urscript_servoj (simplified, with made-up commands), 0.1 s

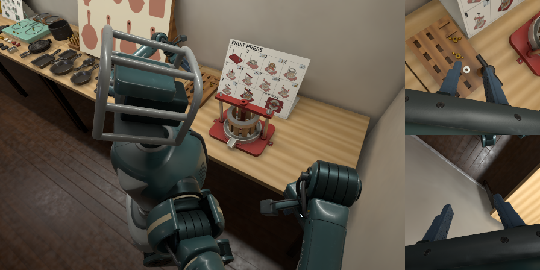R joints 156 70 -116 122 -52 109 -127, 288 -299 356, 1 1 -100, 0 100 1, 69. L joints 105 128 -88 104 -76 77 -35, 252 604 203, 55 -10 -83, -18 -98 0, 37. Torso joints 367. Base. Camera 78 -414 896, 12 63 -77, 96 -28 -8
right: servoj([2.7252, 1.2240, -2.0295, 2.1240, -0.9103, 1.9064, -2.2149])
right: rq_move(96)
left: servoj([1.8339, 2.2300, -1.5437, 1.8156, -1.3344, 1.3433, -0.6023])
left: rq_move(170)
set_torso([0.367])
set_base([0.000, 0.000, 0.0000])

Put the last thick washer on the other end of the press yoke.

left: servoj([1.8632, 2.2672, -1.6765, 1.8265, -1.3817, 1.2367, -0.6365])
set_base([0.000, 0.000, 0.0004])
